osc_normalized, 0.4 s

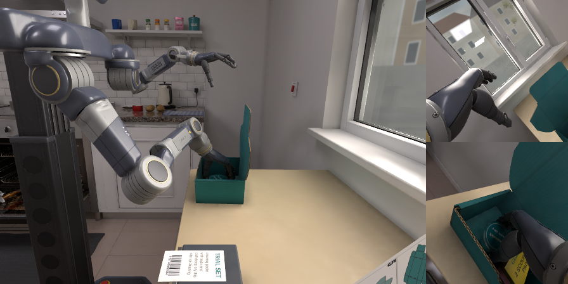R 450 84 839, 0 0 -100, 92 39 0, 79, tips 15 3 125, 21 98 126, 4 97 126, -12 92 122, -28 92 108. L 468 253 1224, 58 -27 -77, -69 32 -64, 96, tips 15 12 123, 21 -106 124, 4 -107 125, -13 -107 121, -28 -101 104. Base. Camera 422 -814 1231, 1 97 -26, 100 -1 1

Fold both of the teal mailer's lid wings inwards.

[0.000, 0.000, 0.000, 0.000, 0.000, 0.000, -0.86, 0.006, -0.052, -0.006, 0.001, 0.010, -0.006, 0.000, 0.001, 0.000, 0.000, 0.034, 0.000, 0.002, 0.033, -0.011, 0.000, 0.000, 0.000, 0.000, 0.000, 0.000, -1.00, 0.000, 0.000, 0.000, 0.000, 0.000, 0.000, 0.000, 0.000, 0.000, 0.000, 0.000, 0.000, 0.000, 0.000, 0.000, 0.000, 0.000, 0.000]
